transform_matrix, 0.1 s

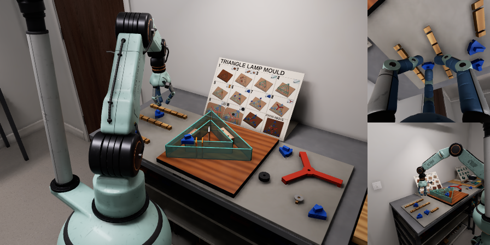R 484 291 138, 1 -1 -100, -53 85 -2, 26, tips 0 -21 146, 18 10 146, -18 10 146. Base. Camera -403 -551 756, 66 54 -52, 61 -79 -5
matrix: -0.851 -0.525 0.008 0.484 -0.525 0.851 -0.013 0.291 0.000 -0.015 -1.000 0.138; gripper: 0.026; thumb: 0.000 -0.021 0.146; index: 0.018 0.010 0.146; middle: -0.018 0.010 0.146
base: 0.000 0.000 0.000

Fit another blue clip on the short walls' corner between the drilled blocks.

matrix: -0.777 -0.629 0.006 0.514 -0.629 0.777 0.004 0.345 -0.007 0.000 -1.000 0.127; thumb: 0.000 -0.020 0.146; middle: -0.018 0.011 0.146
